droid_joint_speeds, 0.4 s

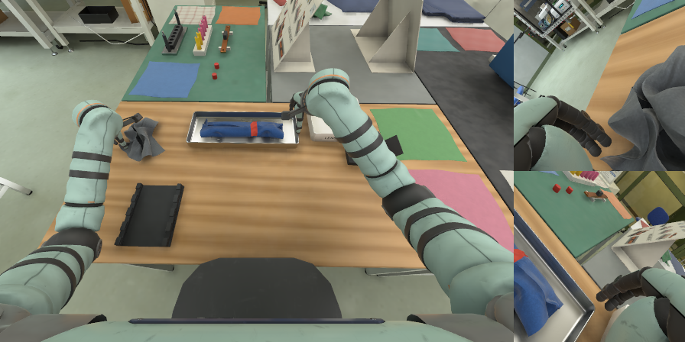R joints 48 25 -25 105 56 -112 74, 564 -116 937, 8 1 -100, 99 9 8, 74, tips 13 -4 105, 18 82 105, 3 82 105. L joints 29 31 5 93 34 -113 89, 538 449 852, 3 4 -100, -58 -81 -5, 26, tips 13 -20 104, 18 -59 106, 3 -59 105. Torso joints 239. Base. Head 0 52. Camera 134 1 1349, 51 0 -86, 0 -100 0

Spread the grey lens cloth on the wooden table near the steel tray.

[0.00, 0.00, 0.00, 0.00, 0.00, 0.00, 0.00, 0.08, 0.000, 0.000, 0.000, 0.000, 0.000, 0.000, 0.000, 0.000, 0.000, -0.03, 0.00, -0.02, -0.03, -0.03, 0.08, 0.00, 0.68, 0.000, 0.000, 0.000, 0.000, 0.000, 0.000, 0.000, 0.000, 0.000, 0.000, 0.000, 0.000, 0.000, 0.00, 0.00]
